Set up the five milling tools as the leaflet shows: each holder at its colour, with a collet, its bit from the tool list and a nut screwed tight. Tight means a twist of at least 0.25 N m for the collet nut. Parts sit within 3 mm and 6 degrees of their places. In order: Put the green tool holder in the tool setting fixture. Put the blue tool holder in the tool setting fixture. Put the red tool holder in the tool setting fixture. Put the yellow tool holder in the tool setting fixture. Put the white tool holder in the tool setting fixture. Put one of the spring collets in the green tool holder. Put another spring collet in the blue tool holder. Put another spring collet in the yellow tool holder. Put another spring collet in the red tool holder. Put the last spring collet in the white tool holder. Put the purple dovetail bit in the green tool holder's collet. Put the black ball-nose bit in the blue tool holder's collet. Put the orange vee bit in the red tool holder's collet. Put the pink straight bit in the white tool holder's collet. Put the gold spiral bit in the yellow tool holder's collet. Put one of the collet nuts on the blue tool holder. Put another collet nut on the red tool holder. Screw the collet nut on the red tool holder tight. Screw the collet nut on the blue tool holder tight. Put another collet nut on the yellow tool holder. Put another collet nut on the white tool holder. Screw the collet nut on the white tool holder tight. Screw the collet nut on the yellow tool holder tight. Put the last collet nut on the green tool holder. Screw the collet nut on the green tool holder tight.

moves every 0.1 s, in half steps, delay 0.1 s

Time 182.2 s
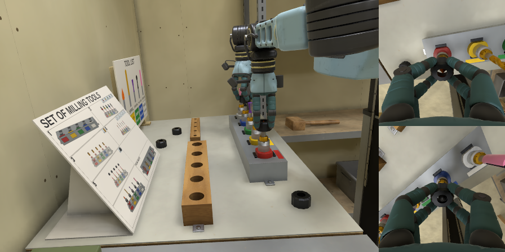C518 R547555500500600500564500577015t520486629i519517630m481517630r481484630e580499569 L545558425500600500521500598015t520515629i519484630m481484630r481517630e553500349

Ri502459472m502459471r502540471 L504502499i501540472m501538474r501460473
Ri502459472m502459471r502540471 L504500499i501540472m501538474r501460473
Ri502459472m502459471r502540471 Li501540472m501538474r501460473
Ri502459472m502459471r502540471 Li501540472m501538474r501460473
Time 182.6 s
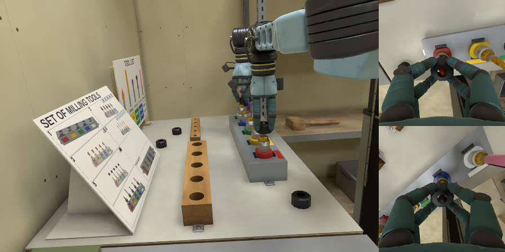C518 R547556500500600500564500577015t520486629i519517630m481517630r481484630e580499569 L545559425500600500521500598015t520515629i519484630m481484630r481517630e553500349

R504500499i502459472m502459471r502540471 L502500500i501540472m501538474r501460473
R504514499i502459472m502459471r502540471 L502508500i501540472m501538474r501460473
R502530500i502459472m502459471r502540471 L502518500i501540472m502538474r501460473
R502540500i502459472m502459471r502540471 L502526500i502540472m502538474r502460473
R502542500i502459472m502459471r502540471 L502528500t498478490i502540472m502538474r502460473
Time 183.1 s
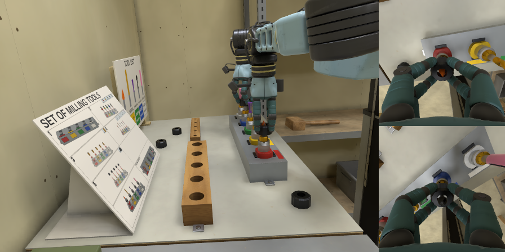C518 R547560500500600500564500577015t520486629i519517630m481517630r481484630e580501569 L545562425500600500521500598015t520515629i519484630m481484630r481517630e553501349

R502536500i502459472m502459471r502540471 L502528500i502540472m502538474r502460473
R502528500i502459472m502459471r502540471 L502524500i502540472m502538474r502460473
R502518500i502459472m502459471r502540471 L502516500t498478489i502540472m502538474r502460472
R504512499i502459472m502459471r502540471 L501512498i502540472m502538474r502460472
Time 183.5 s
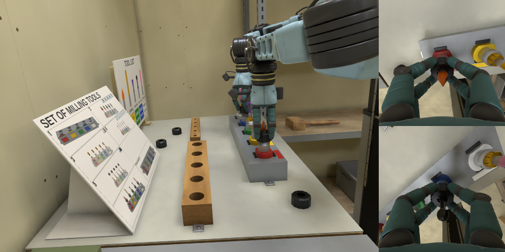C518 R547565500500600500564500577016t520485630i519517630m481517630r481484630e580503569 L545566425500600500521500598015t520515629i519484630m481484630r481517630e553503350

R504512499i502460472m502460471r502540471 L501506498500502500500i502540472m502538474r502460472
R504512499500510500500i502460472m502460472r502540471 L501504498500510500500i502540472m502537474r502460472
R504510499500552500500i502460472m502461472r502541471 L501504498500548500500i502540472m502537474r502460472
R504510499500598500500t497525487i502460472m502461473r502541471 L501504498500592500500i502540472m502537474r502460472e497492505
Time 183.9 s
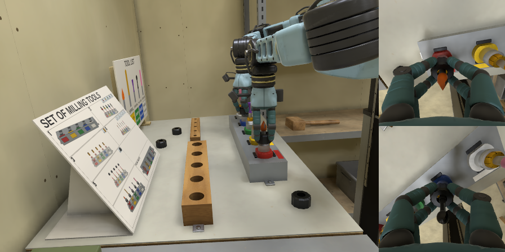C518 R547566500500600500567500575016t520485630i519517630m481516630r481484630e580503569 L545566425500600500525500597015t520516629i519484630m481484630r481517630e553503350

R501508498500630502500i502460472m502461473r502541471 L501504498500624500500i502539472m502537475r502460472
R500502498500642500500i502460472m502461472r502541471e497502497 L503504497500636500500i502540472m502537475r502460472
R500502498500646500500i502460472m502460472r502540471 L503504497500640500500i502540472m502537474r502460472
R500502498500648498500i502460472m502460472r502540471 L503504497500642500500i502540472m502537474r502460472e497488505
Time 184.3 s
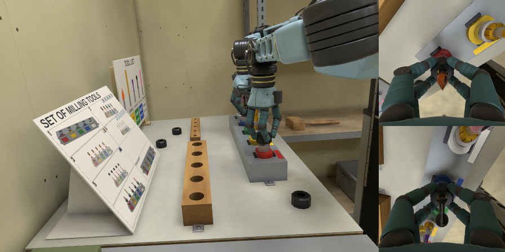C518 R547567500499600500600501510016t520485630i519517630m481516630r481484630e580504569 L545567425500600500582500558015t520516629i519484630m481484629r481517630e552501350

R500502498500648498500i502460472m502460472r502540471 L503504497500642500500i502540472m502537474r502460472
R500500498500648500500i503460472m503460472r502540471 L501504498500640498500i502540472m502537474r502460472
R500500498500648500500i503460472m503460472r503540471 L501504498500640498500i502540472m502537475r502460472e497488503
R500500498498648500500i503460472m503460472r503540471 L501504496500640500500i502540472m502537475r502460472
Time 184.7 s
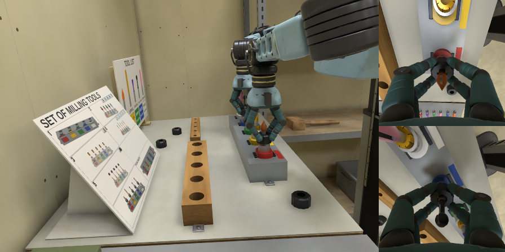C518 R547567500500600501563501422016t520485630i519517630m481516630r481484630e580506568 L545567426500600500595500468015t520516629i519484630m481484629r481517630e552499350

R500502498498648500500i503460472m503460472r503541471 L501504496500642500500i502540472m502537475r502460472
R500502498498648500500i503460472m503460472r503541471e502504501 L501504496500642500500i502540472m502537475r502460472e501488504
R500500498498648500500i503460472m503460472r503541471 L501504496500640500500i502540472m502537475r502460472
R500500498498648500500i503460472m503460472r503541470 L501504496500640500500i502540472m502537475r502460472
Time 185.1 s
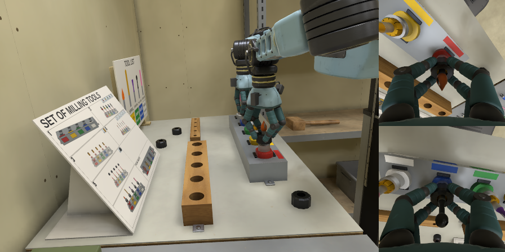C518 R547567500500600500491500400016t520485630i519517630m481516630r481484630e581507568 L545567426500600500549500413015t520516629i519484630m481484630r481517630e551497350

R500500498498648500500i503460472m503460472r503541470 L501504496498640500500i502540472m502537475r502460472
R500500498500648500500i503460472m503460472r503541470 L501504496498642500500i502540472m502537475r502460472e497488503
R500500498500648500500i503460472m503460472r503541470 L501504496498642500500i502540472m502537475r502460472
R500500498500648500500i503460472m503460472r503541470 L499504496500640498500i502540472m502537475r502460472
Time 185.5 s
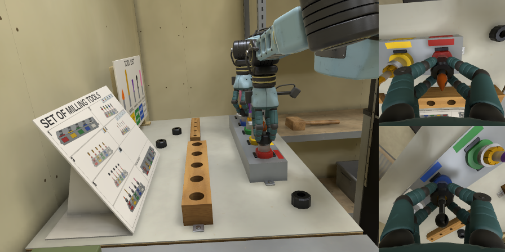C518 R547567500500600500418500443016t520485630i519517630m481516630r481484630e581508568 L545567426500600500468500405015t520515629i519484630m481484630r481517630e551496351

R500500498499648502500i503460472m503460472r503541470e504502501 L499504496500640500500i502540472m502537475r502460472
R500500498500648502500i503460472m503460472r503541470 L499504496500640500500i502540472m502537475r502460472
R500500498500648502500i503460472m503460472r503541470 L499504496500642500500t498478490i502540472m502537475r502460472e498488507
R500500498500648502500i503460472m503460472r503541470 L499504496498640500500i502540472m503537475r502460472
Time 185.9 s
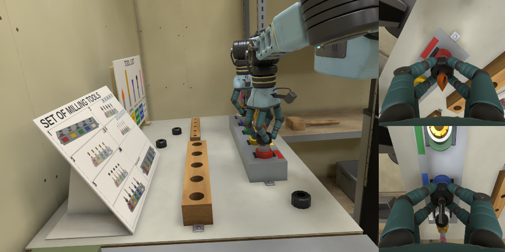C518 R548567500500600500407500538016t520485630i519517630m481516630r481484630e582509568 L545567425500600500405500469015t520515629i519484630m481484630r481517630e551494351

R500500498500646502500i503460472m503460472r503541470 L500504498500640500500i502540472m503537475r502460472
R500500498500646500500i503460472m503460472r503541470 L500504498500640500500i502540472m503537475r502460472
R500500498500646500500i503460472m503460472r503541470 L500504498500642500500i503540471m503537474r502460471e498488500
R500500498500640500500i503460472m503460472r503541470 L500504498500642500500i503540471m503537474r503460471
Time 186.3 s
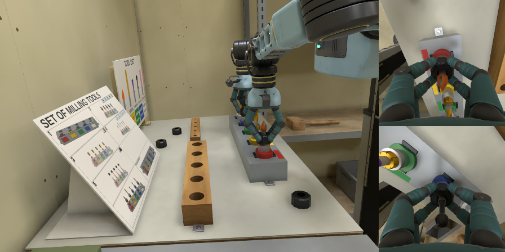C518 R547567500500600499470501595016t520485630i519517630m481516630r481484630e582511568 L545567425501600500413501550015t520516629i519484630m481484629r481517630e551493351

R500500498500598502500i503460472m503460472r503541470 L500504498500640500500i503540472m503537475r503460472
R500500498502552500500i503460472m503460472r503541470 L500504498500632500500i503540472m503537475r503460472
Ri503460472m503460472r503541470 L500504498500594500500i503540472m503537475r503460472
Ri503460472m503460472r503541470 L501504498500550500500i503540471m503537474r503460471
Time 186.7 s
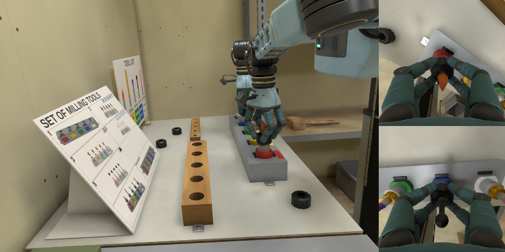C518 R547567500500600500513500599016t520485630i519517630m481516630r481484630e582512568 L545567425500600499471501596015t520516629i519484630m481484630r481517630e550491352

Ri503460472m503460472r503541470 Li503540471m503537474r503460471
Ri503460472m503460472r503541470 Li503540472m503537475r503460472
Ri503460472m503460472r503541470 Li503540472m503537475r503460472
Ri503460472m503460472r503541470 Li503540471m503537474r503460471
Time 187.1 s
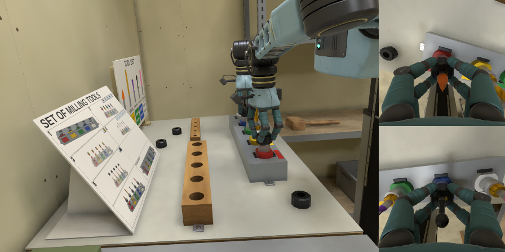C518 R547567500500600500514500599016t520485630i519517630m481516630r481484630e582512568 L545567425500600500479501598015t520516629i519484630m481484629r481517630e550491352

R501502498t499513495i502477489m502477489r502524488 Lt499488496i502523489m502521490r502477489
R501502498500496500500t500499500i500499500m500501500r500499500 L502504500500498500500t500499500i500500501m500499500r500500501
R500502498500494500500t500498500i500502500m500502500r500498500 L502504500500496500500t500502500i500498500m500498500r500502500
R500502500500490500500t500496500i500503500m500503500r500496500 L502504500500492500500t500504500i500496500m500496500r500504500
R500502500500466500500t499492500i500507500m500506500r500493500 L501504498500466500500t499507500i500493499m500494500r500506499
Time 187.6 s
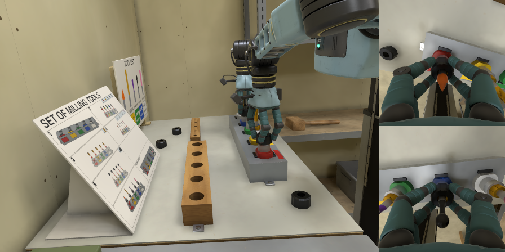C518 R547567500500600500510500600023t520481630i519521630m481521631r481480631e582512568 L545567425500600500475501597023t520520630i519480631m481480630r481521630e550491352

R502500500500424502500t499490501i500508500m500507500r500492500 L501502498500426500500t499508501i500492500m500493501r500507500e500498500
R502498500500388502500t499493501i500506500m500507500r500492500 L502500500500390500500m500494501
R504498499500368500500i500502500m500504500r500497500e494486501 L502498500500370500500t499503501r500502501
R502498500500364500500m500501500 L502498500500364500500
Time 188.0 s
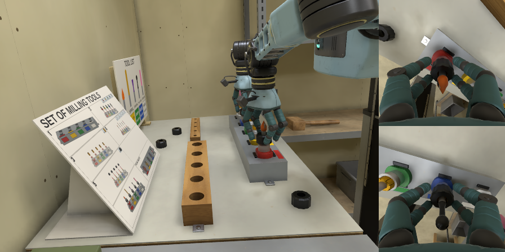C518 R547567500499600500457500590038t519473631i519527631m481528631r481473631e582511568 L545567425501600500429501571036t519526631i519474631m481474631r481527630e551492352

R502500500500362500500m500499500 L502500500500362500500
R502500500500362500500 L502500500500362502500e500508502
R502500500500362500500 L502500500500362500500
R502498500500364500500 L502500500500362500500
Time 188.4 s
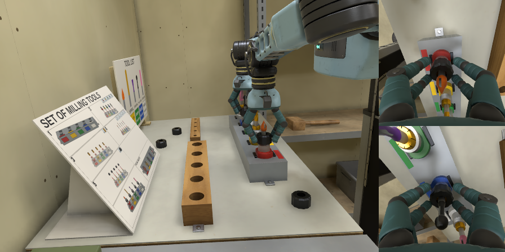C518 R547567500500600500405500530037t519473631i519527631m481527631r481473631e582510568 L545567425500600500400500496037t518527631i519473631m481473631r481527631e551494351

R502498500500364500500e496490499 L502500500500362500500
R502498500500362500500 L502500500500362500500
R502500500500362500500 L502498500500362500500e500504500
R502500500500362500500 L502500500500362500500
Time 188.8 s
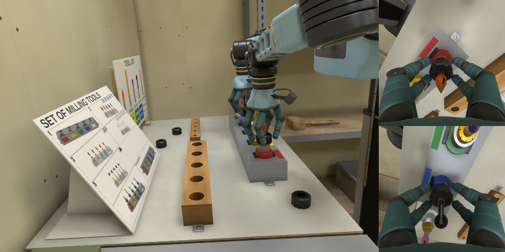C518 R547567500500600499413500450037t519473631i519527631m481527631r481473631e582508569 L545567425500600500435500424037t518527631i519473631m481473631r481527631e551495351

R502500500500362502500 L502500500500362500500
R502500500500362502500 L502500500500362500500
R502500500500362500500e493490498 L502500500500362500500e502508500
R501498498502362500500 L502500500500362500500
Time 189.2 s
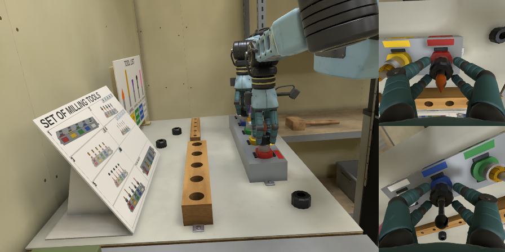C518 R547567500500600499488499401037t519473631i519527631m481527631r481473631e581507569 L545567425500600499523499403037t518527631i519473631m481473631r481527631e551497351

R500498498502362500500 L502498500500364500500
R502498500500364500500 L502498500500364500500
R502500500500364500500 L502500500500362500500e501508498
R504500499500364500500 L502500500500362502500
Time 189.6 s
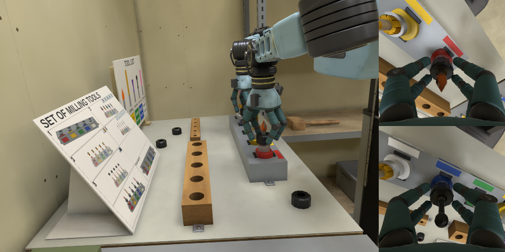C518 R547567500500600500564500423037t519473631i519527631m481527631r481473631e581506569 L545567425501600499587499450037t518527631i519473631m481473631r481527631e551499350

R502500500500362502500e496490499 L502500500500362502500
R502498500500362502500 L502498500500362502500
R502498500500362502500 L501500498500362500500
R502498500500362500500 L501500498500362500500e503510497
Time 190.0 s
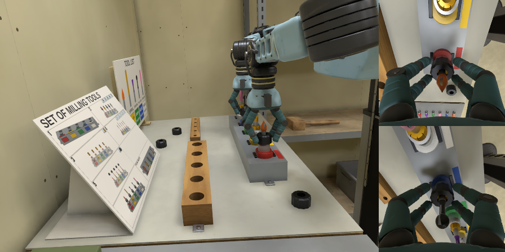C518 R547567500500600500600500496037t519473631i519527631m481527631r481473631e580504569 L545567425501600500595500530037t518527631i519473631m481473631r481527631e552501350

R502500500500362500500 L502500500500362500500
R502500500500362500500 L502500500500362502500
R502500500500362502500 L502500500500362502500e502508500
R502498500500388502500 L504500499500388500500
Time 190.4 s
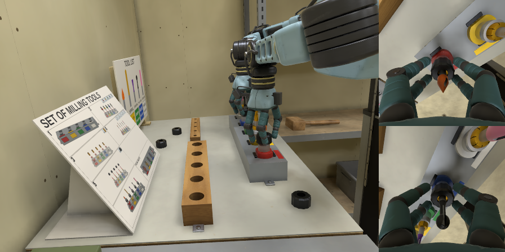C518 R547567500500600500578500563037t519473631i519527631m481527631r481473631e580504569 L545567425500600500551500586037t518527631i519473631m481473631r481527631e553503350

R502498500500432500500 L504498499500432500500
R502498500500470500500 L502498500500470500500
hold
hold
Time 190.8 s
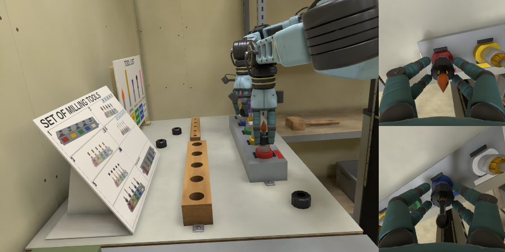C518 R547567500500600500555500583037t519473631i519527631m481527631r481473631e580503569 L545567425500600500523500597037t518527631i519473631m481473631r481527631e553503350

R502500500
Rt500506500i500495500m500495500r500505500 Lt500494500i500505500m500505500r500494500
R502500500500502500500t500503500i500497500m500497500r500504500 L502500500500502500500t500497499i500504499m500504499r500495499
R502500500500504500500t500513497i500482495m500481495r500519495 L502500500500504500500t500488496i500520494m500520494r500480494
R502498500500508500500t500505500i500496500m500496500r500504500 L502500500500508500500t500496500i500504500m500504500r500495500
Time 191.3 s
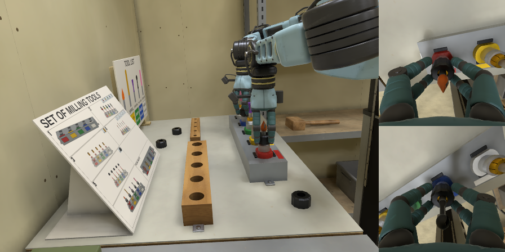C518 R547567500500600500556500583022t519481630i519519630m481519630r481481630e580503569 L545567425501600500524500597022t518520629i519482629m481482629r481519630e553503350

R502498500500518500500t500504501i500501501m500502501r500503501 L502500500500518500500t500503502i500502502m500498502r500503501
R501498498500554500500t500506498i500489497m500488497r500512497 L501498498500554500500t500493498i500512496m500512496r500486495
R501500498500594500500t500518492i500471487m500470486r500529486e498500499 L501500498500594500500t500481492i500529486m500529486r500469485
R502500500500622500500t500523488i500463479m500462478r500535479 L502500500500622500500t500479490i500531483m500532483r500466482
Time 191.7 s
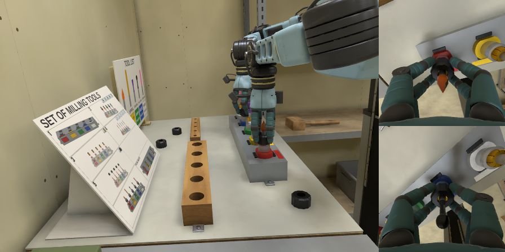C518 R547567500500600500576500564019t519484630i519519630m481518630r481484630e580504569 L545568425501600500550500587019t519519630i519483630m481483630r481519630e552503350

R502498500500634500500t499523487i500461475m500461475r500536476 L502498500500634500500t500478489i500533480m500532481r500464479
R502498500500638500500t499523487m500462475r500537475 L502498500500636500500t499477489i500536477m500535478r500462476e496486501
R501498498500638500500i500462475 L502498500500638500500t499477489i500538475m500537476r500460474
R501498498500638500500i500461474m500461474r500538474 L501498498500638500500
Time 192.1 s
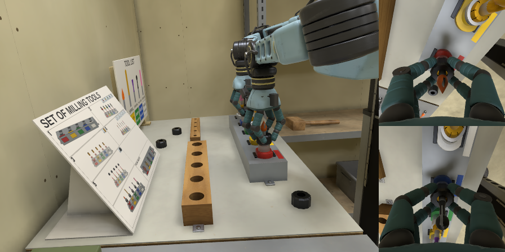C518 R547567500500600500598500479016t520485629i519517630m481517630r481484630e581505569 L545568425500600499599500514016t520516628i519484630m481484629r481518630e552501350

R501498498500638500500 L503498497502638500500e500488500
R501498498500638500500 L503498497502638500500
R501498498500638500500e500502500 L503498497500638500500
R501498498500638500500 L503498497500638500500
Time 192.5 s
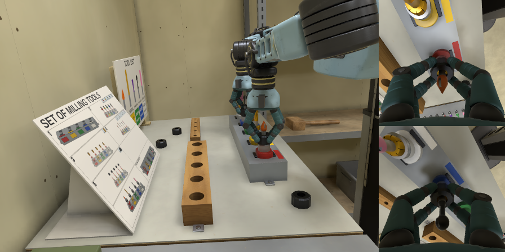C518 R547567500500600499551500414016t520485629i519517630m481517630r481484630e581506569 L545568425500600500578500437016t520516628i519484630m481484629r481517630e552499350

R501498498500638500500 L501498498500638500500e497488505
R501498498500638500500 L501498498500638498500
R501498498500638500500 L501498498500638498500
R501498498500638500500 L501498498500638500500e497488505
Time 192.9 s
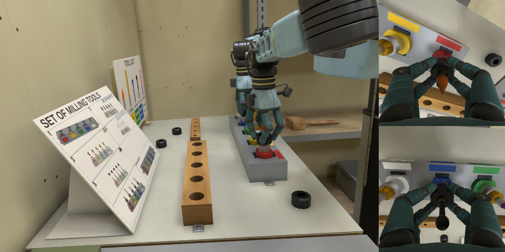C518 R547567500500600500471500404016t520485629i519517630m481517630r481484630e581507569 L545568425500600500506500400016t520516628i519484630m481484629r481517630e551497351

R501498498500638498500e497502497 L501498498500638500500
R501498498500638500500 L501498498500638500500
R500498498500638500500 L501498498500638500500i501537475r501460473
R501498498500638500500 L501498496500638500500
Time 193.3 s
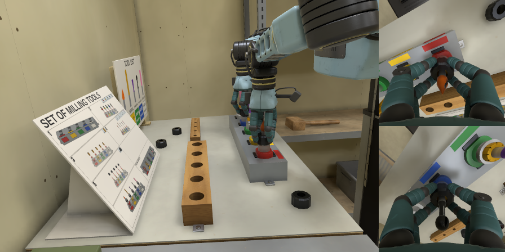C518 R547568500500600500410500456016t520485629i519517630m481516630r481484630e581508568 L545568425500600500431500428016t520516628i519484630m481484629r481517630e551496351

R501498498498638500500 L501498496500638500500e497488503
R501498498498638500500 L501498498498638500500
R501498498500638500500 L501498498498638500500
R500498498500638500500 L501498498500638500500
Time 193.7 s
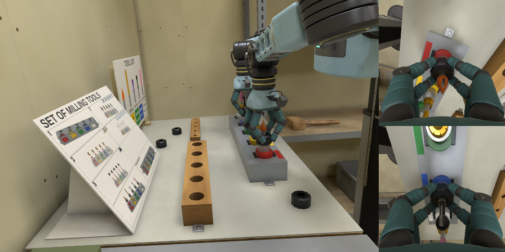C518 R547568500500600500404500527016t520485629i519517630m481516630r481484630e582509568 L545568425500600500400500492016t520516628i519484630m481484629r481517630e551494351

R500498498500638500500 L500498498500638500500t498479490i501538475m501537476r501460473e499488502
R500498498500638502500e500506502 L500498498500638500500
R500498498500638502500 L500496498500638502500i501538474m501537475r501461473
R500498498500638502500 L500496498500638500500
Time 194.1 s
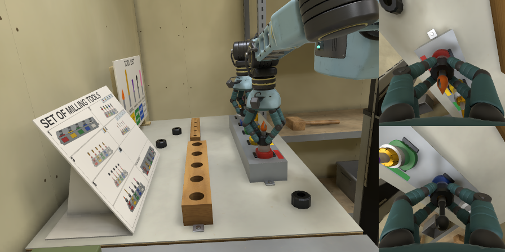C518 R547568500500600500464500593016t520485629i519517630m481517630r481484630e582511568 L545568425501600500434500575016t520516629i519484630m481484629r481517630e551492352

R500498498498630500500 L500498498500632500500
R500498498498592500500t498522489i501461474m501462474r501538474 L501498498500594500500i501538474m501536476r501460473
R500498498500550502500i501461474m501462474r501538474 Li501538474m501537476r501461473
R500496498500518502500i501461474m501462474r501538474 L502496500500516502500i501538474m501537475r501461473
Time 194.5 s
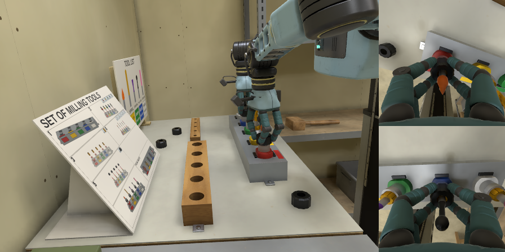C518 R547568500500600500514500599016t520485629i519517630m481517630r481484630e582512568 L545568425501600500479500598016t520516629i519484630m481484629r481517630e550492352

Ri501461474m501462474r501538474 Lt498484493i501532481m501530482r501466480
Ri501461473m501462474r501538473 Lt498487495i502527485m502526486r502471484
Ri501461473m501462474r501538473 Lt498484494i502531482m502530483r501466480
Ri501461473m501462474r501538473 Lt499481491i501535478m501534479r501463476
Ri501461473m501462474r501538473 Lt499478489i501538474m501537475r501460472
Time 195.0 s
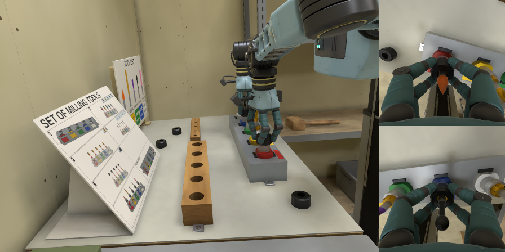C518 R547568500500600500515500599016t520485629i519517630m481517630r481484630e582512568 L545568425500600500479500598016t520516629i519484630m481484629r481517630e550492352

Ri501461473m501462474r501538473 L502494500i501538474m501537475r501460472
Ri501461473m501462474r501538473 Lt498483493i502532481m502531482r502466480
Ri501461473m501462474r501538473 Lt498487495i502527485m502526486r502471484
Ri501461473m502462474r501538473 Li502527485m502526486r502470483
Ri502461473m502462474r502538473 Li502527485m502526486r502470483
Ri502461473m502462474r502538473 Li502527485m502526486r502470483
Ri502461473m502462474r502538473 Lt499483493i502531482m502530483r502466480
R500498498500498502500t499512495i501478489m501478489r501522489 Lt499491497i501517493m501516493r501481492
R500498498500496502500t500501500i500500501m500499500r500499500 L502494500500498500500t500501500i500499500m500499500r500501500
R500498498500494500500t500498500i500502500m500502500r500498500 L502494500500494500500t500502500i500498500m500498500r500502500
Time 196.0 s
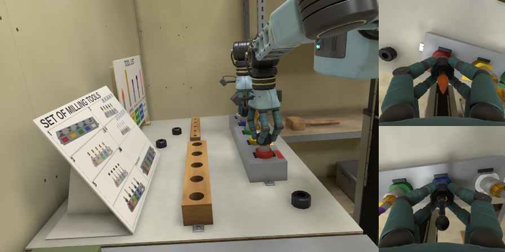C518 R547568500500600500514500599019t520484629i519519630m481519630r481483630e582512568 L545568425500600500478500598020t520518629i519482630m481482630r481519630e550492352

R500498500500490500500t500496500i500503500m500503500r500496500 L502496500500492500500t500504500i500496500m500496500r500504500
R500498500500464500500t499493500i500505499m500506500r500493500 L502498500500466500500t500504500i500497500m500497500r500504500e500492498
R500498500500424500500t499491501i500507500m500506500r500492500 L502500500500426500500
R502498500500388500500t499494502m500506501r500493501 L502500500500390500500t500501500
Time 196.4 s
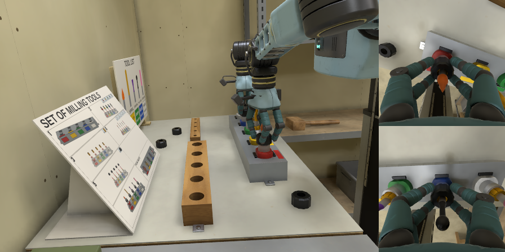C518 R547567500500600500495500600031t519477630i519524630m481524630r481476630e582512568 L545567425500600500460500592028t520522630i519479630m481479630r481523631e550491352

R504500499500370500500i500503501r500497501 L502500500500370500500
R504500499500364500500m500501501e497488505 L501498498500364500500
R502500500500362500500 L502498500500362500500i500498500m500499500e501508498
R502498500500362500500m500499500 L502498500500362500500t499501500i500497500m500497500r500501500
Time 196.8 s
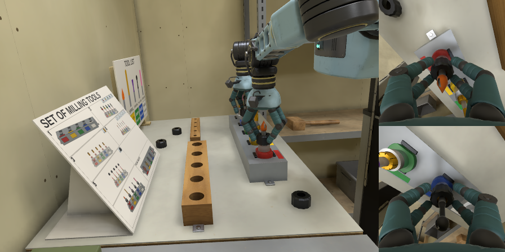C518 R547568500500600500419500558037t519474631i519527631m481527632r481473631e582510568 L545567425500600500404500527029t519523630i519478630m481478630r481524631e551493351

R502498500500362500500 L502500500500362500500
R502498500500362500500 L502500500500362500500t499502501i500498500r500502500e500506500
R502498500500362500500 L502500500500362500500t500503501i500498500m500498500
R502498500500362500500 L502500500500362500500i500498501m500498501
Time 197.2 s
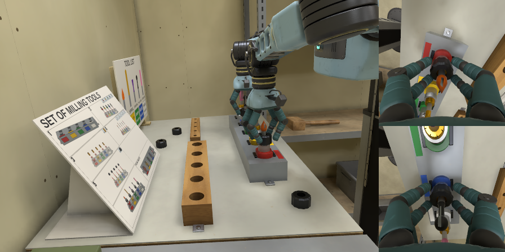C518 R547567500500600500401500490037t519474631i519527631m481527631r481473631e581509568 L545567425500600500410500456033t519525630i519475630m481475630r481525631e551494351

R502500500500362500500 L502500500500362500500
R502500500500362500500e496488499 L502500500500362500500e500506500
R502498500500362500500 L502498500500362500500
R502498500500362500500 L502498500500364500500
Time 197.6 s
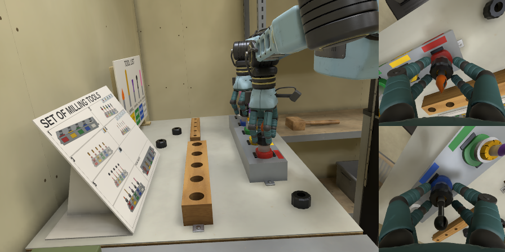C518 R547567500500600500449499414037t519474631i519527631m481527631r481473631e581507569 L545567425500600500481500402036t519526631i519474631m481474631r481526631e551496351

R502498500500362500500 L502498500500364500500
R502500500500362500500 L502500500500362500500e501510498
R502500500502362500500 L502500500500362500500
R502500500502362501500 L502500500500362500500
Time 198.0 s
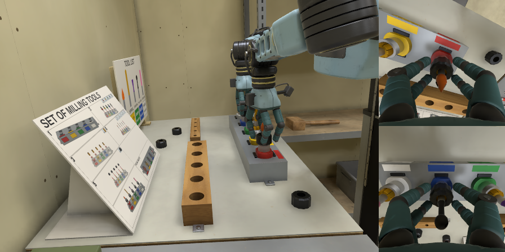C518 R547568500500600500519500402037t519474631i519527631m481527631r481473631e581506569 L545567425500600499551499414036t519526631i519474631m481474631r481526631e551498351

R501498498500362502500 L502500500500362500500e501508498
R501498498500362500500e494488500 L501500498500362502500
R502498500500362500500 L502498500500362502500
R502498500500362500500 L502498500500362502500
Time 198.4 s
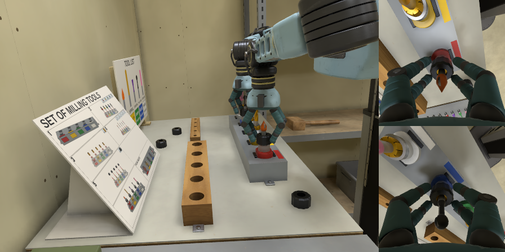C518 R547567500500600500585500447037t519474631i519527631m481527631r481473631e580505568 L545567425500600499598500479036t519526631i519474631m481474631r481526631e552499350

R502500500500362500500 L502498500500362500500
R502498500500362500500 L501500498500362500500e503512497
R502498500500362502500 L502500500500362500500
R502498500500362502500 L502500500500364502500
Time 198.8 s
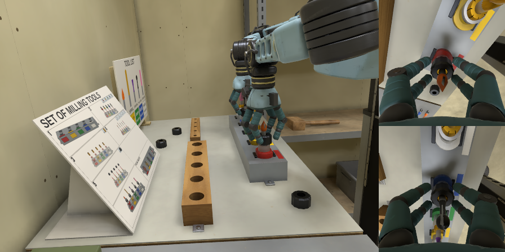C518 R547567500500600500593500537037t519474631i519527631m481527631r481473631e580504569 L545567425501600500575500566036t519526631i519474631m481474631r481526631e552501350

R502500500500362502500 L502500500500364502500e502508500
R502500500500388500500 L504500499500388500500
R502500500500432500500 L504498499500430500500
R502498500500470500500
